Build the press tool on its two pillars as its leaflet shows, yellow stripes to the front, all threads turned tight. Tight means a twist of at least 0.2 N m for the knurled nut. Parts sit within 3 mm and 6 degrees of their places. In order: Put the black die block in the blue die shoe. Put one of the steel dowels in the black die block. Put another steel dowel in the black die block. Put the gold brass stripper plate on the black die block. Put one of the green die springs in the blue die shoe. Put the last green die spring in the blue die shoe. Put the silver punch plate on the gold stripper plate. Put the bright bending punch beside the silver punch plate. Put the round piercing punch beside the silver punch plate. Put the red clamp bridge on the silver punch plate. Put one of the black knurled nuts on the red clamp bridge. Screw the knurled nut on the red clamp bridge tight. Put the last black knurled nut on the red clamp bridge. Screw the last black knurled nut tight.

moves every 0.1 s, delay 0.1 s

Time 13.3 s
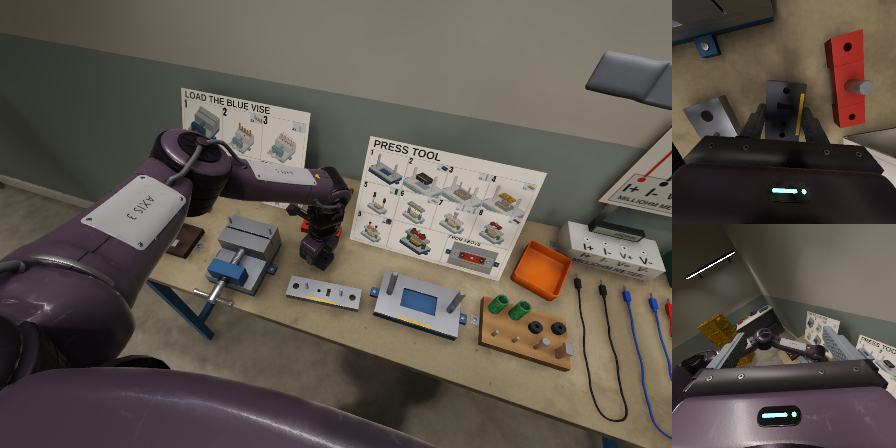C552 R551524308423507564561537570110e620583229 L490682367486599509559501581050e453566326

L517458489500522500500
L523459487500528500500
L526464486500531500500
L527467485500533500500
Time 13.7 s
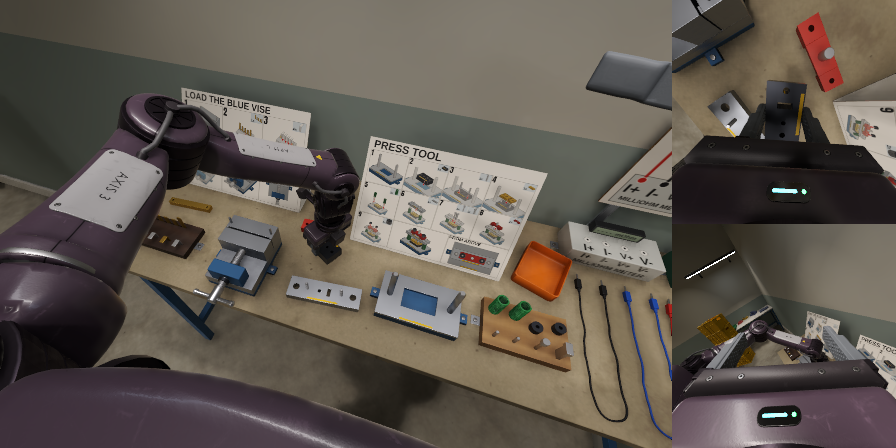C552 R551524308423507564561537570110e621583229 L497666363489598514580500559050e449555329

L527467485500533500500e507475502
L527470484500532500500e509476500
L528473483500533500500e512480500
L530476482500533500500e514484499
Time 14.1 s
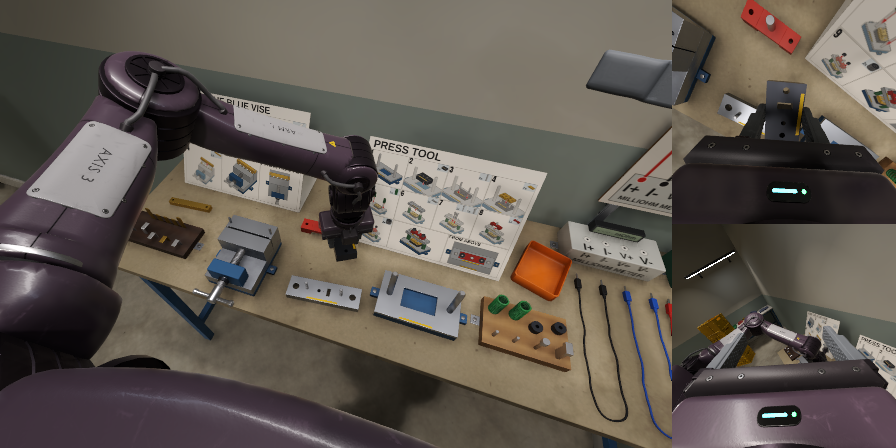C552 R551523308423507564561537570110e621582229 L509653357497598517599501512050e451543329

L533479482501532499500e518484498
L531486479500532500500
L534486480500533500500
L535491479500533500500
